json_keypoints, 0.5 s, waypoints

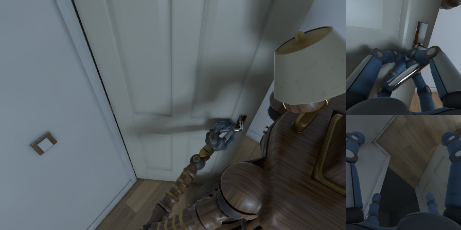R 545 -756 954, -5 2 -100, -5 100 2, 195, tips 0 -110 179, 109 0 179, 0 109 179, -109 0 179. L 270 -195 992, -13 -98 17, -56 21 80, 11, tips 0 21 179, 8 2 171, -5 -9 172, -16 2 176. Camera 132 536 1943, 37 -50 -79, -80 -59 0
{"right": {"points": [550.7, -758.4, 1073.7, 549.4, -863.9, 951.7, 539.6, -648.7, 956.0], "thumb": [0.0, -109.6, 178.9], "index": [109.4, 0.0, 179.0], "middle": [0.0, 109.4, 179.0], "ring": [-109.4, 0.0, 179.0]}, "left": {"points": [286.0, -77.3, 971.3, 261.6, -191.3, 1004.0, 279.1, -197.9, 979.2], "thumb": [0.0, 21.3, 178.8], "index": [8.5, 1.6, 171.3], "middle": [-4.7, -9.3, 171.8], "ring": [-15.7, 1.8, 175.6]}}

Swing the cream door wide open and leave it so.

{"right": {"points": [550.2, -758.8, 1073.6, 548.9, -864.3, 951.7, 539.1, -649.1, 955.9]}, "left": {"points": [288.1, -51.3, 997.3, 251.3, -164.2, 1021.1, 272.7, -171.4, 998.5], "thumb": [0.0, 15.3, 176.0], "index": [15.8, 0.0, 175.4], "middle": [-0.3, -16.6, 175.6], "ring": [-15.9, 0.4, 175.8]}}
